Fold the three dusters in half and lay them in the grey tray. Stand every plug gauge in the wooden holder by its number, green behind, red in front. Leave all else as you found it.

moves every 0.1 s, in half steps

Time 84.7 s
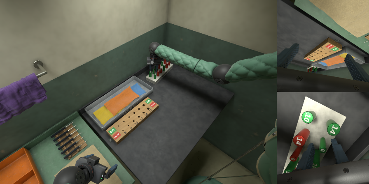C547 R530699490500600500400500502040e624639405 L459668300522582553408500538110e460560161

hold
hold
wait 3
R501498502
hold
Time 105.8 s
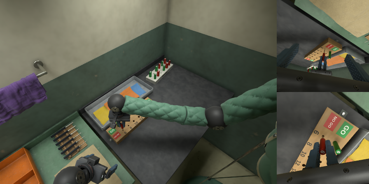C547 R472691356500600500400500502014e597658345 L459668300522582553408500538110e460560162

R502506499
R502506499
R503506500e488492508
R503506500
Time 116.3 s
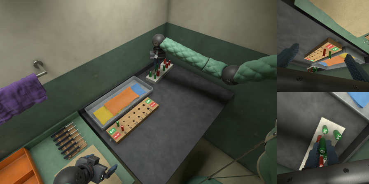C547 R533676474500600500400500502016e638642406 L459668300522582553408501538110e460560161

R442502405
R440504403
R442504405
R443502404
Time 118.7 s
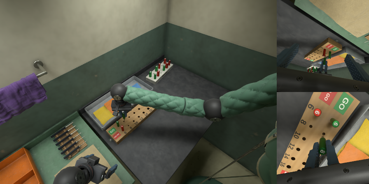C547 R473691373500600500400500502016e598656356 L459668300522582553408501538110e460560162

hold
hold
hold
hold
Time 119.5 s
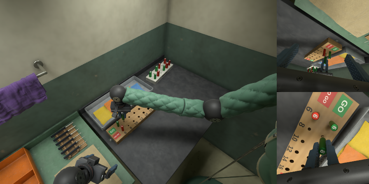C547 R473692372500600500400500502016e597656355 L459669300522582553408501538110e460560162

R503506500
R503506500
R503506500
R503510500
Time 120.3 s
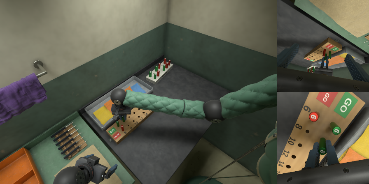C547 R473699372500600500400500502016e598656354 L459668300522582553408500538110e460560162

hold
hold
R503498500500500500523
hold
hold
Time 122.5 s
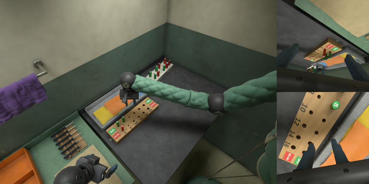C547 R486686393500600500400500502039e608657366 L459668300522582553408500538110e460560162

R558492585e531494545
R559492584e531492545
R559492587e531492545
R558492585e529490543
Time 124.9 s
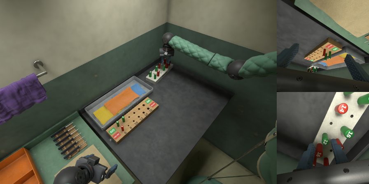C547 R556686500500600499400500502039e648638413 L459668300522582553408500538110e460560161

R550504573
R546506566
R539508554
R531508542
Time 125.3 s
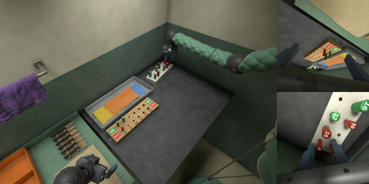C547 R565687514500600499400500502039e648632418 L459668300522582553408500538110e460560161

R521510527
R514512517
R507520505
R504532502
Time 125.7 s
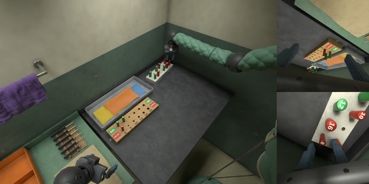C547 R568691518500600499400500502039e647631419 L459668300522582553408500538110e460560161

R503542500
R504546499
R503532497
hold
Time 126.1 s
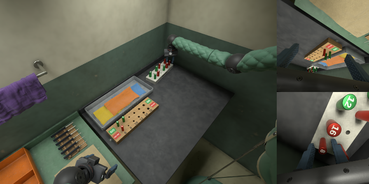C547 R568699519500600499400500502039e645632418 L459669300522582553408501538110e460560161

hold
R502496499
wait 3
R502498499
hold
hold
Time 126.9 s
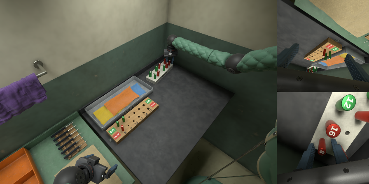C547 R568699518500600500400500502039e645632418 L459668300522582553408500538110e460560161

hold
R503498500500500500494
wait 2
R503498497501500502494
hold
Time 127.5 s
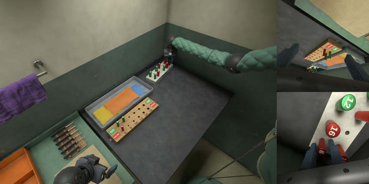C547 R567699518500600500400500502028e645632418 L459668300522582553408500538110e460560161

R504498499500500500494
hold
R500496500500500500494
R502498499
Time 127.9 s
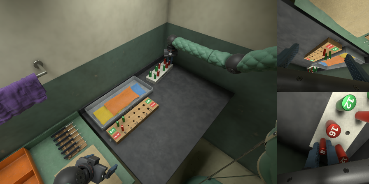C547 R568699518500600500400500502017e645632418 L459668300522582553408500538110e460560161

R503498500498500501494
hold
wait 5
R504498499
hold
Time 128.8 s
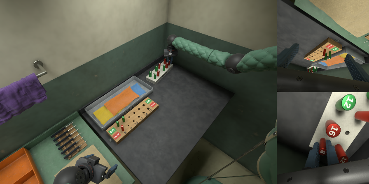C547 R568699518500600499400500502016e645632418 L459668300522582553408501538110e460560161

hold
hold
R503488497e489488509
R503476497
R503462500
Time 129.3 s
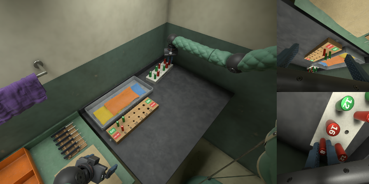C547 R568698518500600499400500502016e647631419 L459668300522582553408501538110e460560161

R503450500
R503432500
R503422495
R503424476
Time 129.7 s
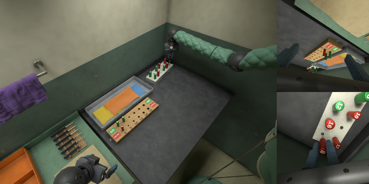C547 R568683518500600500400500502016e649630420 L459668300522582553408501538110e460560161

R501436455
R491458431500500500500
R481474416
R465490411
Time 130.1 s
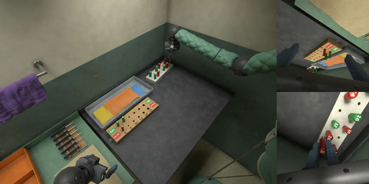C547 R565675503500600500400500502016e655635416 L459668300522582553408500538110e460560161

R455498417
R445502418e471522475
R442500418e468520478
R437502415e461520473
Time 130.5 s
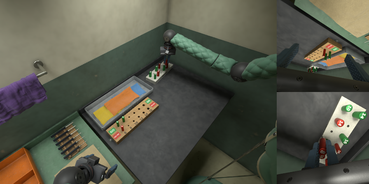C547 R553676486500600500400500502016e652641410 L459669300522582553408501538110e460560161

R434502411
R431502411
R429500411
R427502410
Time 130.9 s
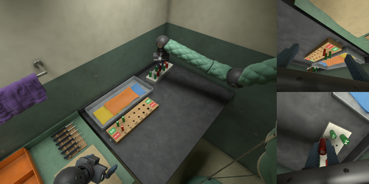C547 R540677470500600500400500502016e645646403 L459668300522582553408500538110e460560161

R429502408
R434504411
R434502409
R440502409e450512467
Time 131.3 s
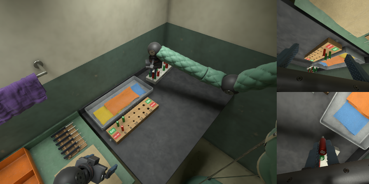C547 R523678449500600500400500502016e635650395 L459669300522582553408501538110e460560161

R445504405e453512467
R450504403
R455506396
R461506394
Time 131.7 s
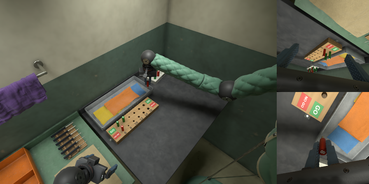C547 R513679429500600500400500502016e629654386 L459668300522582553408500538110e460560161

R463506387
R468508390
R470508386
R471510393e471514451
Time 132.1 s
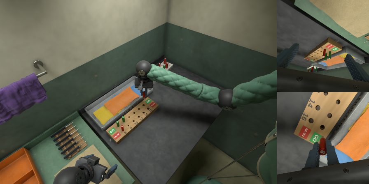C547 R507681408500600500400500502016e624659374 L459668300522582553408500538110e460560162

R470510394e468510454
R466510402
R465512411
R462512419
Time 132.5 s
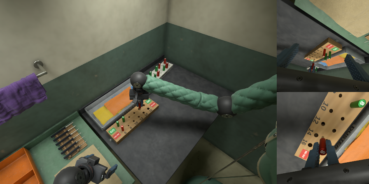C547 R499684388500600500400500502016e620662364 L459668300522582553408500538110e460560162

R458510430
R458510439
R456510443
R458512449e454488477
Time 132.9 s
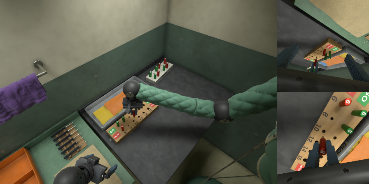C547 R489687373500600500400500502016e612662356 L459669300522582553408501538110e460560162

R460512450e456488480
R464514455
R466514461
R478508474
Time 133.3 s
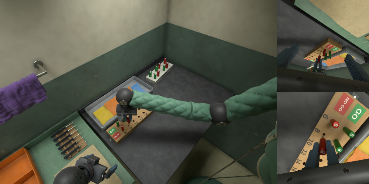C547 R481691364500600500400500502016e606660352 L459668300522582553408501538110e460560162

hold
hold
hold
hold
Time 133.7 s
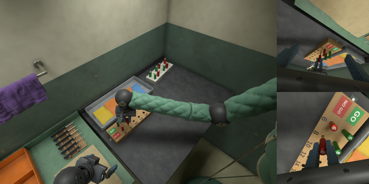C547 R480691364500600500400500502016e605660351 L459668300522582553408500538110e460560162

R503496500
R503496500
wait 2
R504496502
hold
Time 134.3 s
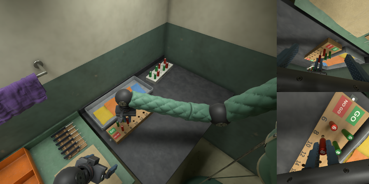C547 R480691364500600500400500502016e605660351 L459669300522582553408501538110e460560162

hold
R503500500
R503504500
R502506499
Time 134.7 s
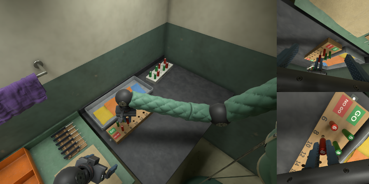C547 R481692364500600500400500502016e605660351 L459668300522582553408500538110e460560162

R502506499
R503506500
R503508500
R503510500
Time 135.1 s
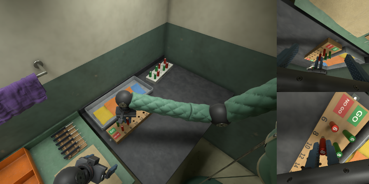C547 R480693364500600500400500502016e605661351 L459668300522582553408500538110e460560162

R503514500
R503518500
R503520500
R503512500
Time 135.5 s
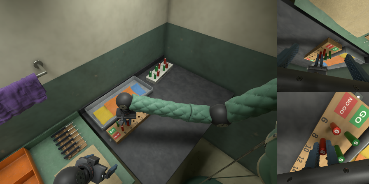C547 R480698364500600500400500502016e606661350 L459668300522582553408500538110e460560162

hold
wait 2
R503496500500500500525
hold
hold
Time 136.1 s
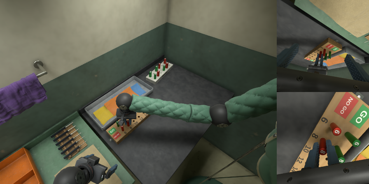C547 R480698364500600500400500502028e606661350 L459668300522582553408500538110e460560162

hold
hold
hold
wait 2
R503478500
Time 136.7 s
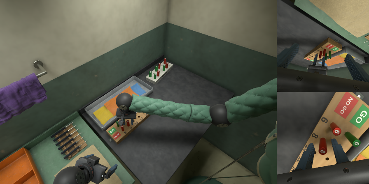C547 R481698364500600500400500502041e606661350 L459668300522582553408500538110e460560162

R503458500
R502446499
R503448497e479488510
R504466499
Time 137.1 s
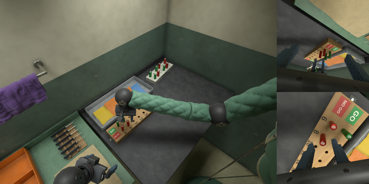C547 R480689364500600500400500502041e604660351 L459668300522582553408500538110e460560162

hold
hold
hold
R519492537
R537488574
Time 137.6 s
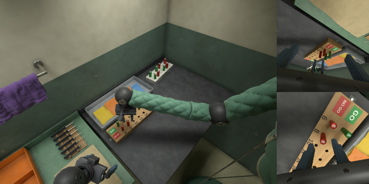C547 R481688364500600500400500502041e605660353 L459668300522582553408501538110e460560162

R548486599
R546486593
R546488593e520490554
R544488591e520488554
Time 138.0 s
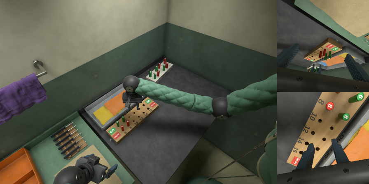C547 R490686386500600500400500502041e612660363 L459668300522582553408500538110e460561162

R545490588e520488551
R543492587e518488545
R543494587e518486545
R542492585e517486544
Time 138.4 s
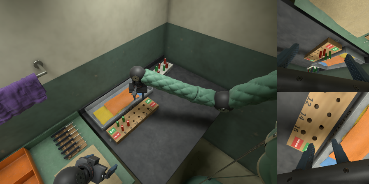C547 R498684402500600500400500502041e618658372 L459668300522582553408500538110e460560162

R545494586e517484544
R542496585e517484544
R541496584
R543498584
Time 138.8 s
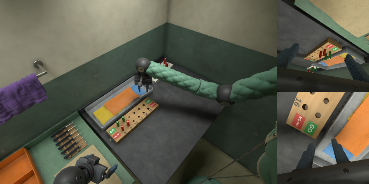C547 R507684421500600500400500502041e624656381 L459668300522582553408500538110e460560162

R545498588
R547500594
R548500599
R551502602
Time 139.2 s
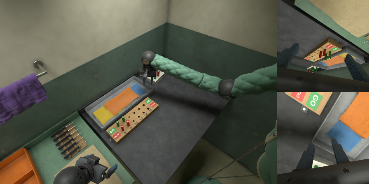C547 R516684440500600500400500502041e630653389 L459668300522582553408500538110e460560162

R551502602
R549506600e512470548
R546508590e508470543
R541506584e504472539
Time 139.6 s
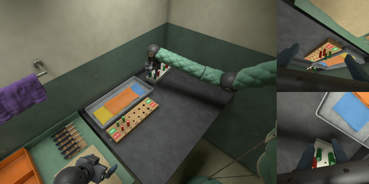C547 R524686459500600499400500502041e634648398 L459668300522582553408500538110e460560161

R535510568
R529512555
R520512536
R513514521
